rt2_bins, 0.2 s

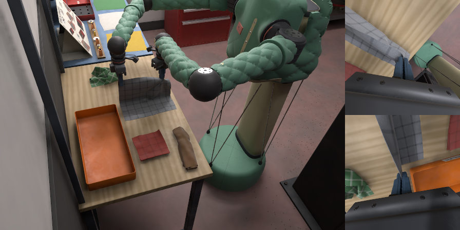R 802 -21 1002, 0 14 -99, -1 99 14, 2. L 582 -27 1002, 1 0 -100, -92 -40 0, 2. Base. Camera 966 1176 2011, -25 -65 -72, -95 31 5

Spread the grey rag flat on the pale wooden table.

0 128 129 128 128 128 128 254 128 128 128 128 128 128 255 128 128 128
